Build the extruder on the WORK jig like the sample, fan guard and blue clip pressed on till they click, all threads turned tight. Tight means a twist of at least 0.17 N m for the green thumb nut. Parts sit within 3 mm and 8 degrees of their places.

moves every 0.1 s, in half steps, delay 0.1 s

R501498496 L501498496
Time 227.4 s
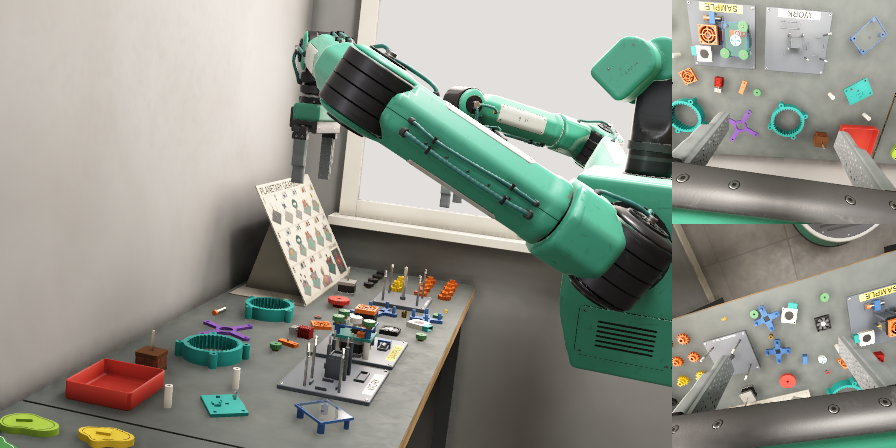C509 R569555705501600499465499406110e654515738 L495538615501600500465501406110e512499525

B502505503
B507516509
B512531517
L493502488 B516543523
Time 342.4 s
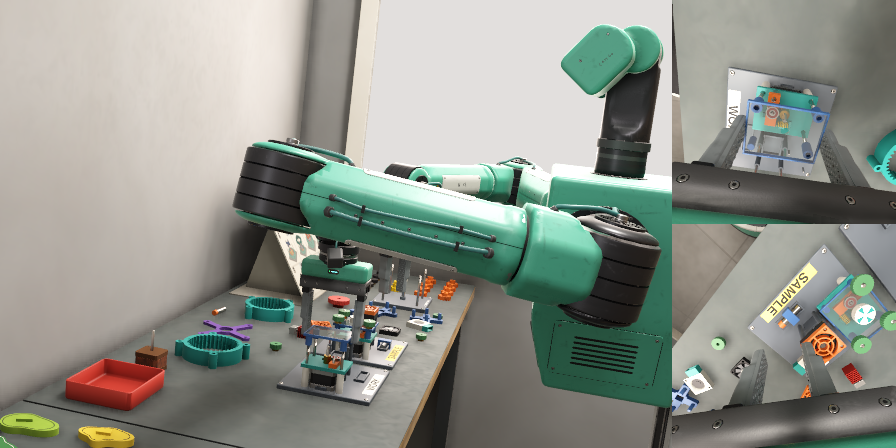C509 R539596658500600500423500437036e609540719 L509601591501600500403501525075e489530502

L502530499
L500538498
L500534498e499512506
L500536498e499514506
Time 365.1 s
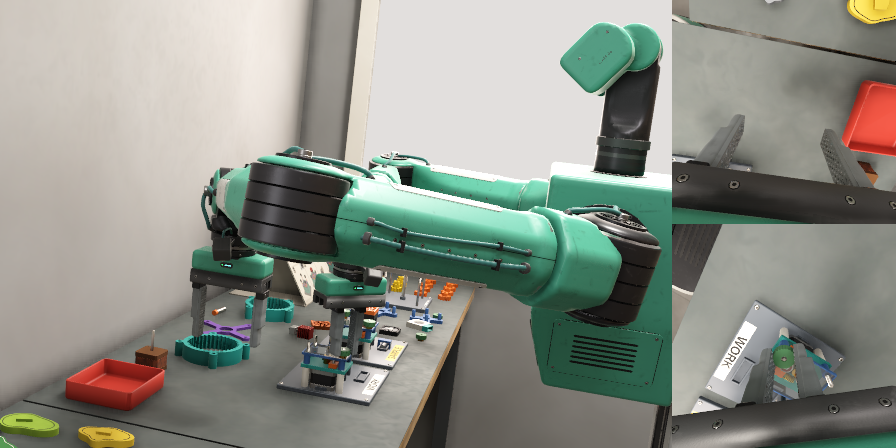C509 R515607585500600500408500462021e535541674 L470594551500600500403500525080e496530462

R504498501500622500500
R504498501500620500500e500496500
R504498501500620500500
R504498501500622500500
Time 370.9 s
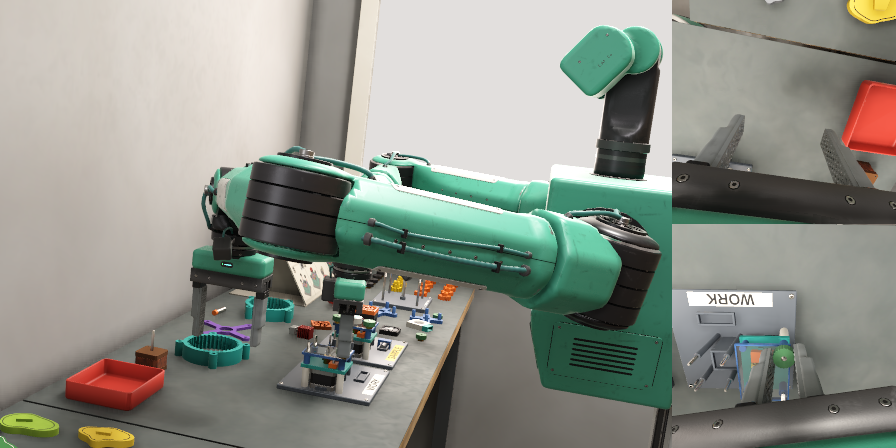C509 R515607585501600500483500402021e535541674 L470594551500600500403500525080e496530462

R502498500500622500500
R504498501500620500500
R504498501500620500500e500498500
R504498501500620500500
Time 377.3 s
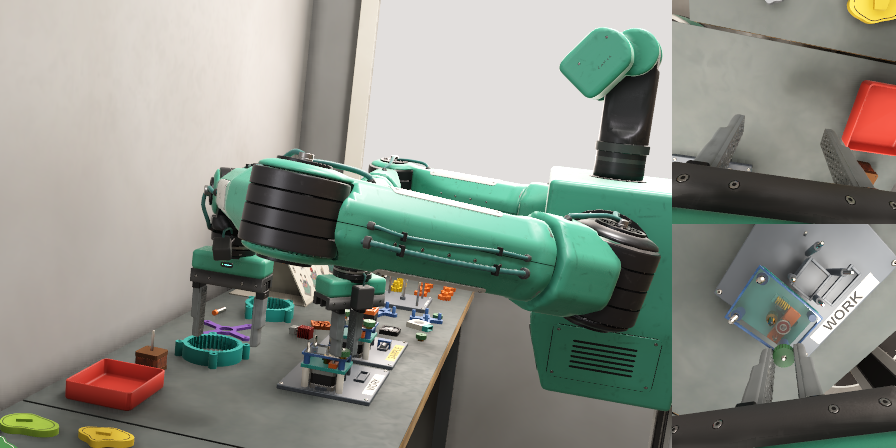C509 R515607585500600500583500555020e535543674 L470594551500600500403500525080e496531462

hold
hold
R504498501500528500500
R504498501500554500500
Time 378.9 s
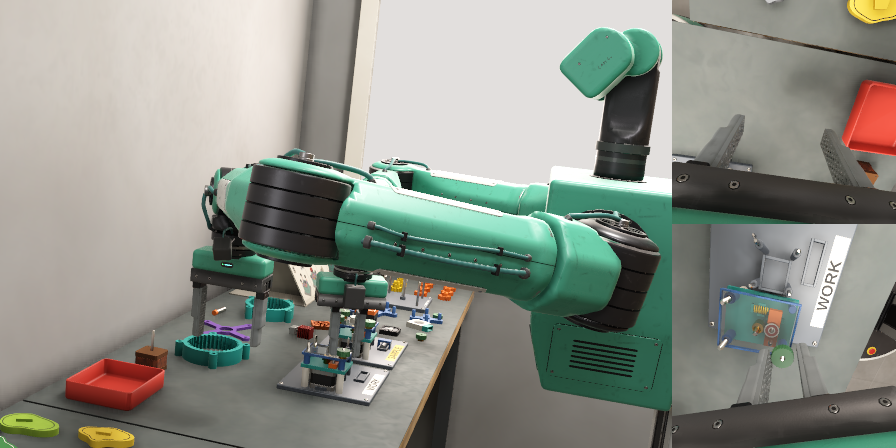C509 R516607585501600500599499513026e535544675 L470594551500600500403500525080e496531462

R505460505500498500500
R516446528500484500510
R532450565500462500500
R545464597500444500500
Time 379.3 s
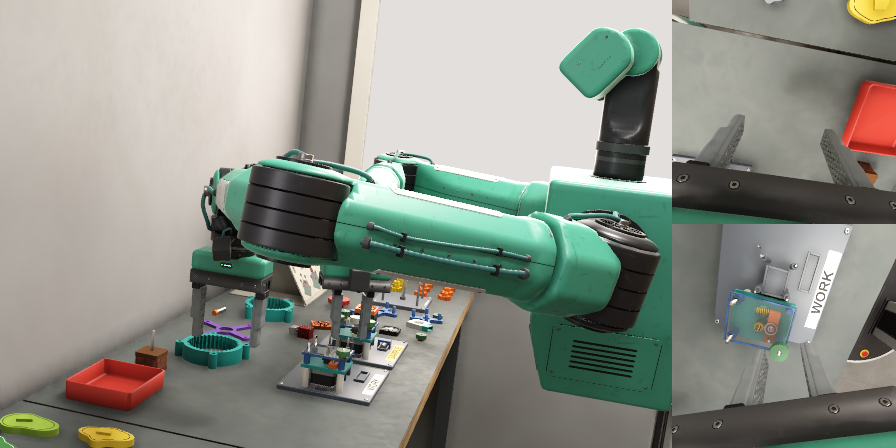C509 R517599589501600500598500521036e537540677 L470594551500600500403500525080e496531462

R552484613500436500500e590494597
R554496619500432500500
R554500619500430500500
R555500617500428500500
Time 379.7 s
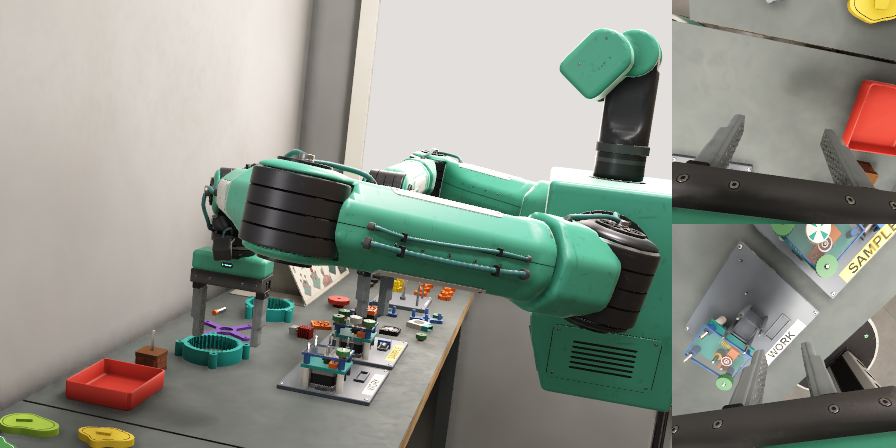C509 R528596613500600499577500564036e556539697 L470594551500600500403500525080e496531462

R555500617502428500500
R555498617502430500500e647506565
R554498619502430500500e656504553
R553500617500430500500
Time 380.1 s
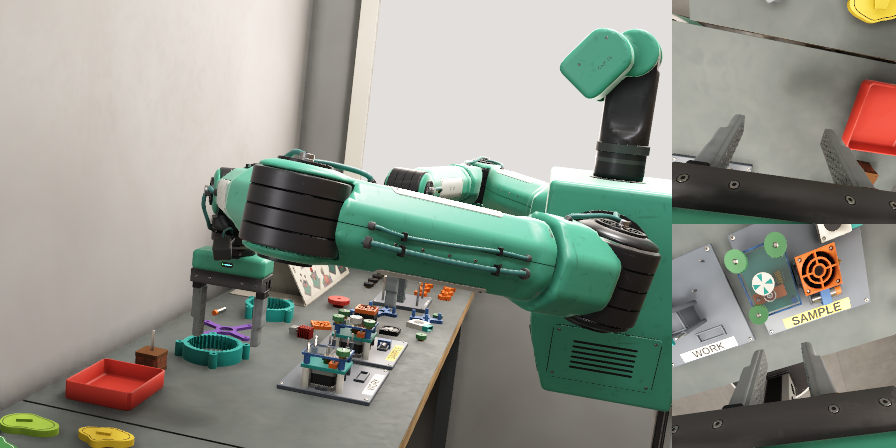C509 R540596638500600499535501594036e587541714 L470594552500600500403500525080e496531462

R553500617500428498500
R551504615502430500500
R551512608502434500500
R545526597502440500500
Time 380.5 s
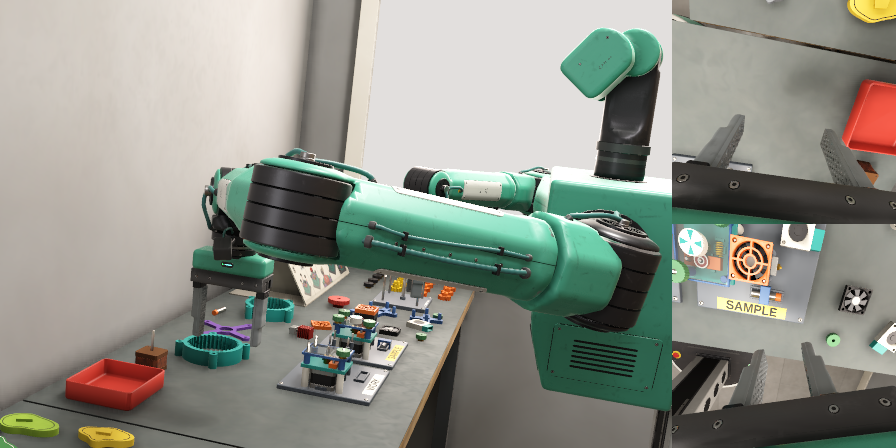C509 R552597663500600499485501599036e621544720 L471594552500600500403500525080e496531462

R536542582502448500500
R527558560500462500500
R517566535500478500500
R507558514502490500500
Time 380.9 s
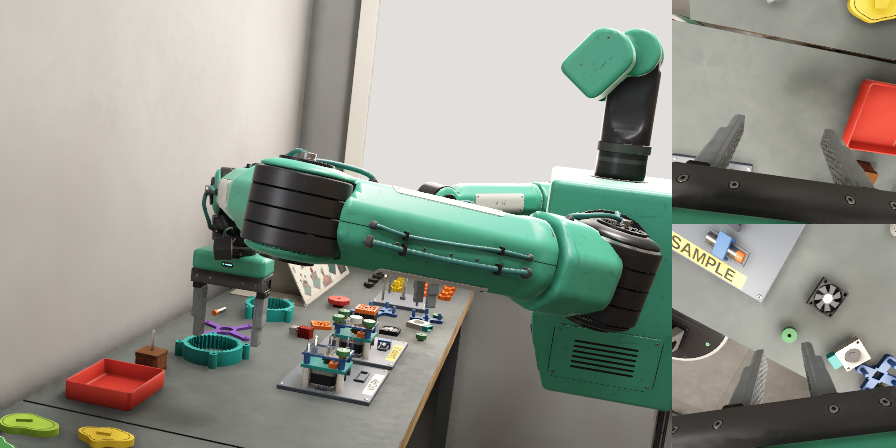C509 R559607679500600499453501588036e643546717 L471594552500600500403500525080e496531462

R503540503502496500500
R500520498
hold
R500500498
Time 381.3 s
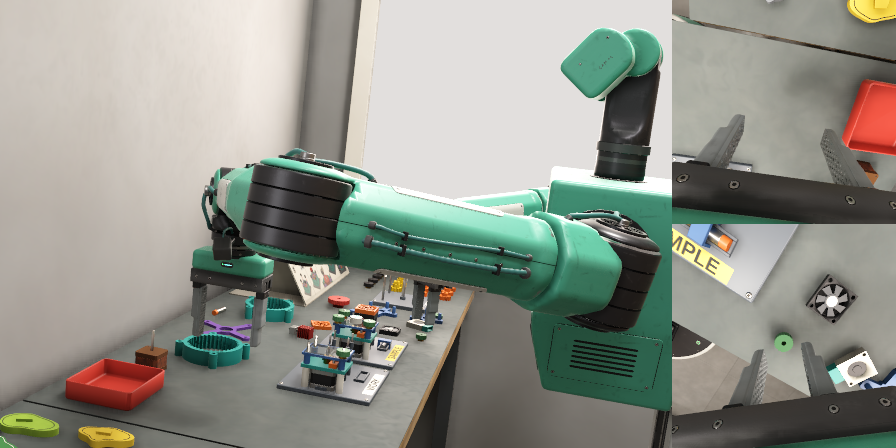C509 R560615681501600500451501587036e644546717 L470594552500600500403500525080e496531462

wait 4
R501496496
hold
R501498496
hold
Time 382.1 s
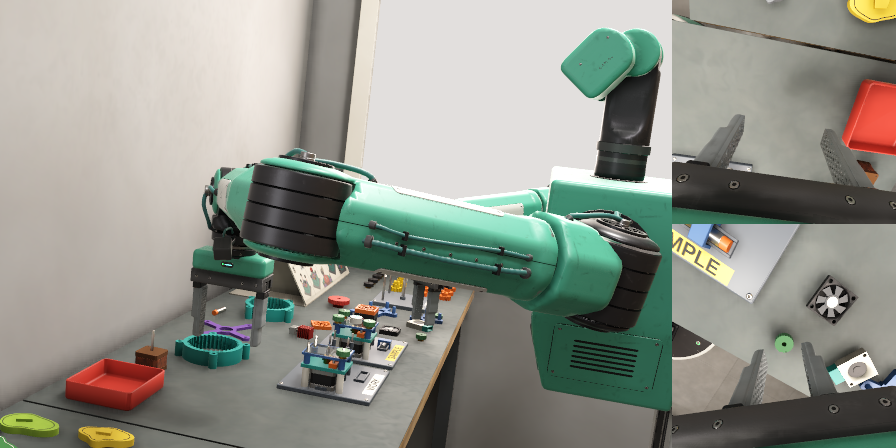C509 R560615680500600500451500587036e643546717 L471594552500600500403500525080e496531462

hold
R502516499
R502534500
R502540500
R500534498
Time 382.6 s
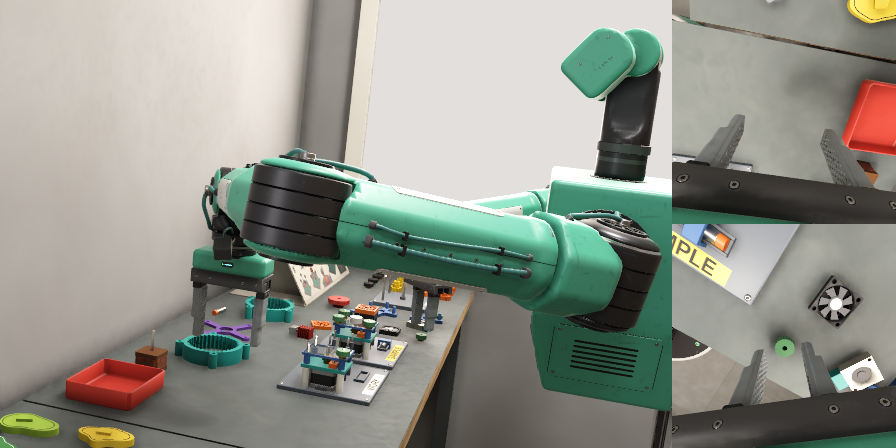C509 R560619680500600500451501587036e643546717 L471594552500600500403500525080e496531462

R502520499
hold
hold
R500498498500500500481
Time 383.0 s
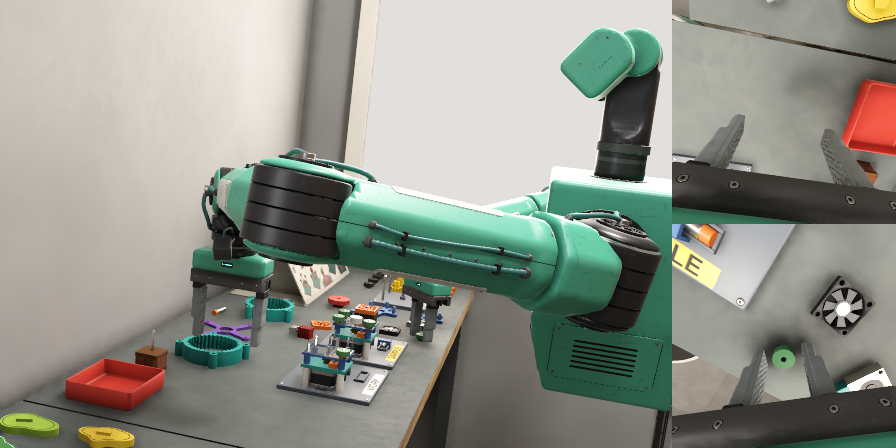C509 R560624681500600500451501587036e642547717 L470594552500600500403500525080e496531462

R500498498
hold
hold
hold
R500498498500500500496
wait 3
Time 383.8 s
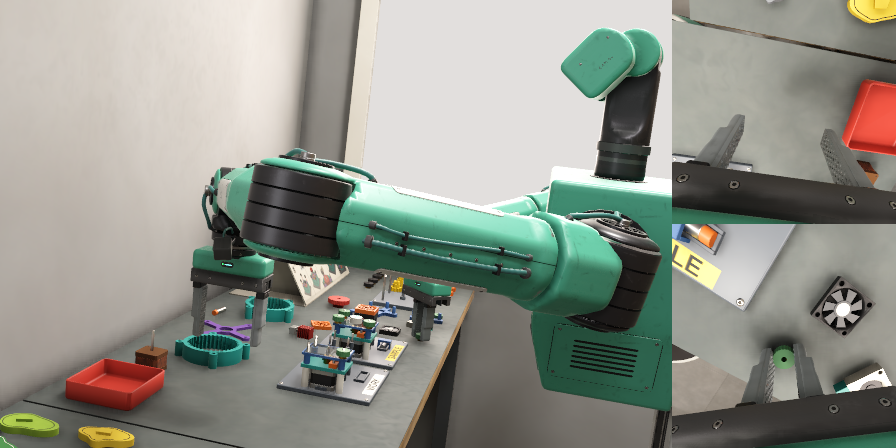C509 R560624681501600499451501587021e641547717 L471594552500600500403500525080e496531462

R502470499
R501440496500498500500
R496414489500490500500
R489402477502478500500
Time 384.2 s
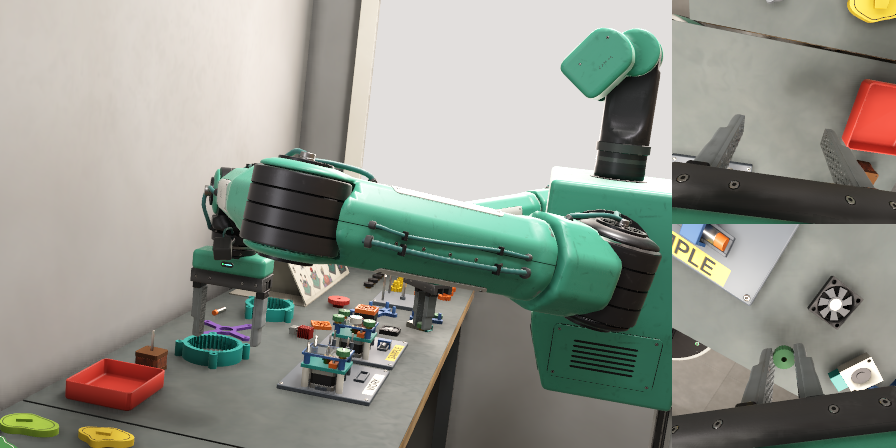C509 R559616680500600499450501586021e643546717 L471594552500600500403500525080e496531462

R475402459502458500500
R463414440500436500500
R449436420500416498500e386486514 Le500500502
R441458408500404500500
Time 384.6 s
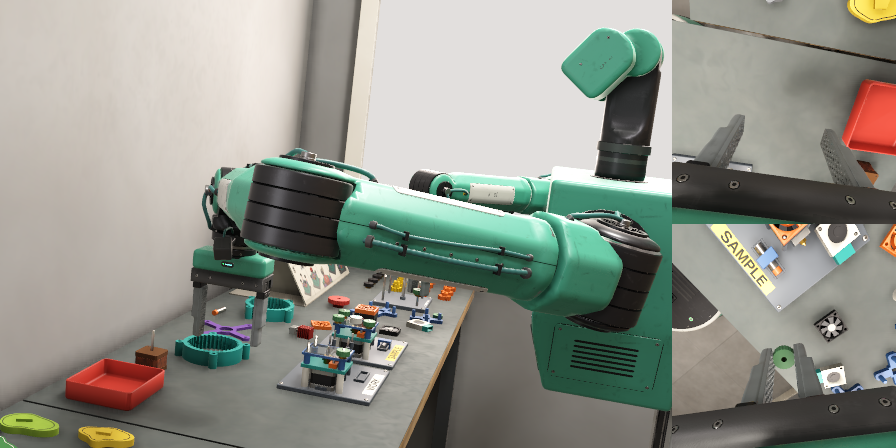C509 R553597671500600500422500562021e634546719 L471594552500600500403500525080e496531462

R437474401500396500500
R437488399500394500500
R437496399500394500500e352488474
R435498399500392500500e355486462
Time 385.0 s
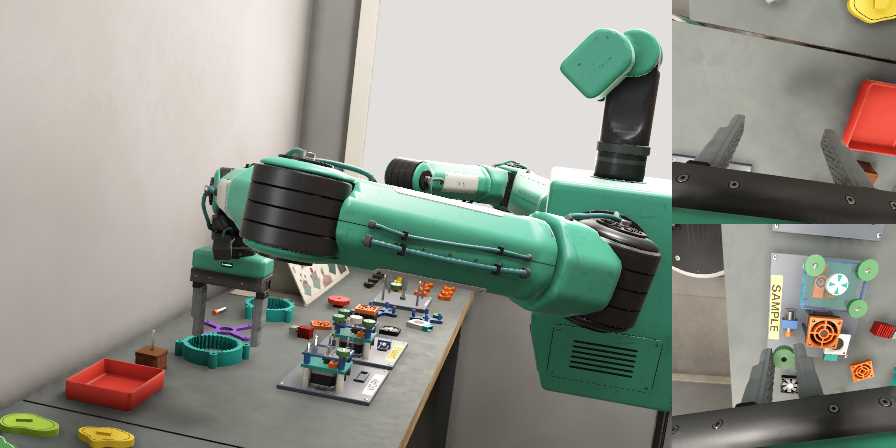C509 R539592650501600500400501490021e604542719 L470594552500600500403500525080e496531462

R435498399500392500500
R435498399500392500500
R435498399498392501500
R437500399498392501500e387500429
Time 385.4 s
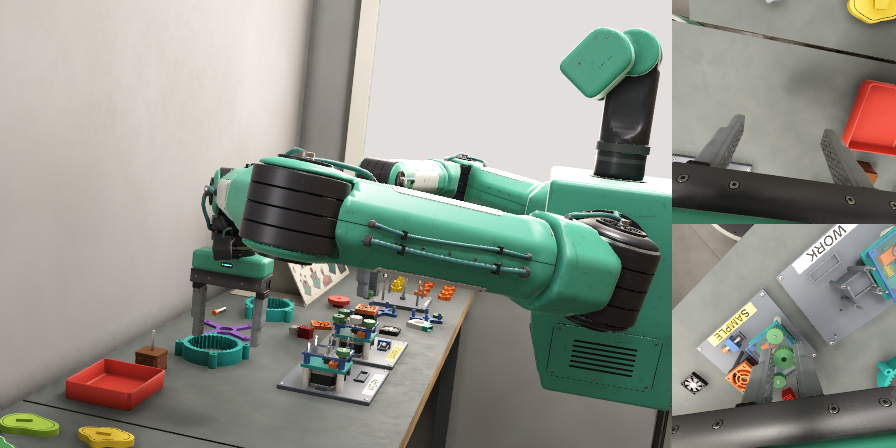C509 R524592629501600501439502421021e574541709 L470594551500600500403500525080e496530462

R437500401500392500500e393498422
R436500403500394500500e401498415
R444510413500408502500
R455522430500424502500
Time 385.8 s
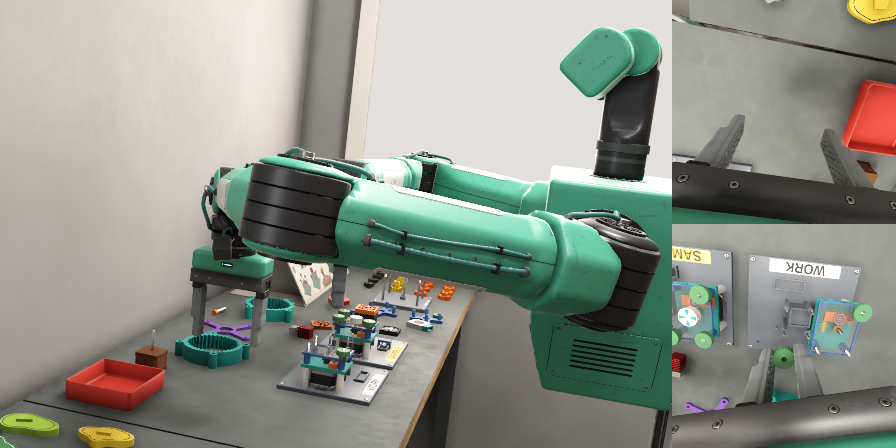C509 R509593608502600501512501401021e551540693 L470594551500600500403500525080e496530462

R473528457500450502500
R487530478500474502500
R497524493
R500516500500498500500
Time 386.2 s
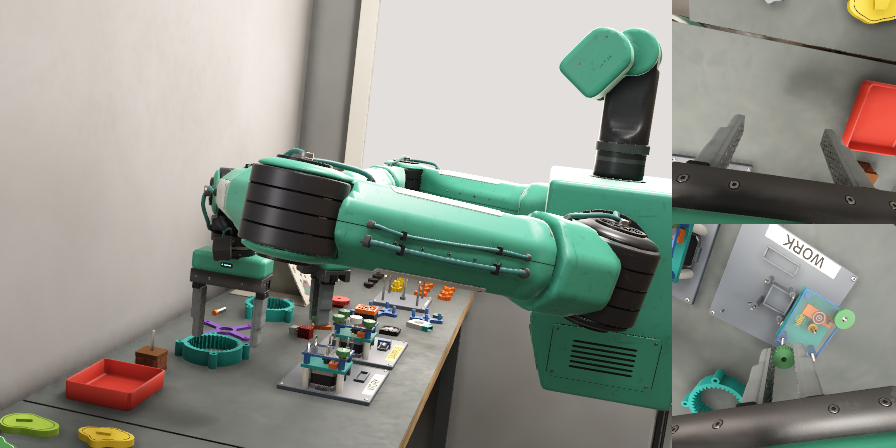C509 R504599599501600501543501410021e542543683 L470594551500600500403500525080e496530462

R501510502
R502506500
hold
hold
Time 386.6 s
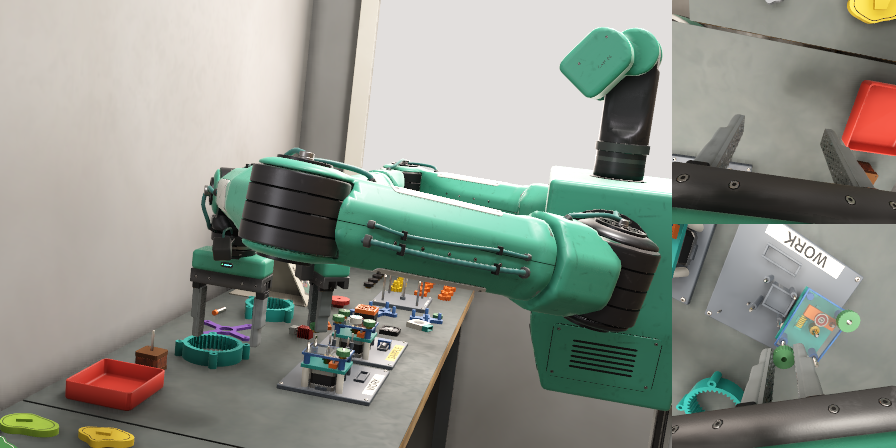C509 R504602600501600501543501410021e541545683 L470594551500600500403500525080e496530462

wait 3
R503500503
hold
R503500503
hold
hold
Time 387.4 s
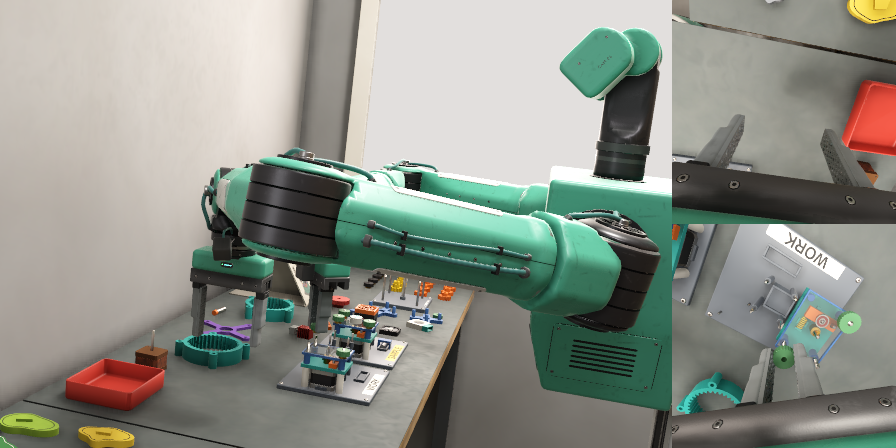C509 R504602600501600501543501410021e542545683 L470594551500600500403500525080e496530462

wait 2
R502502499
R502506499
R502508500
R502510500
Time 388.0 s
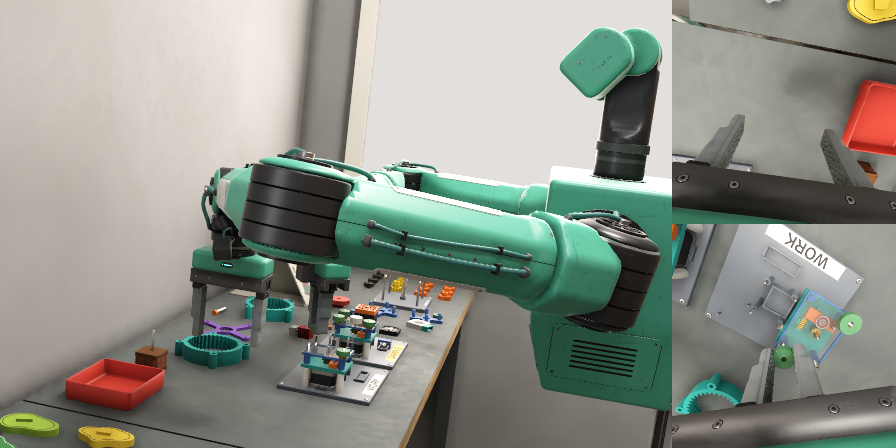C509 R504603600501600501543501410021e542546683 L470594551500600500403500525080e496530462

R502510500
R502510500
R502510500
R502510500
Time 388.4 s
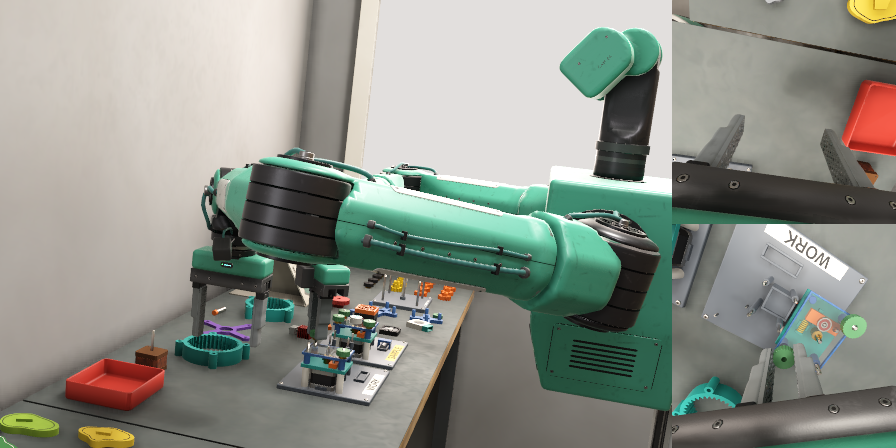C509 R504605600501600501543501410021e542547683 L470594551500600500403500525080e496530462

hold
hold
R504500501500548500500
R504500501500598502500
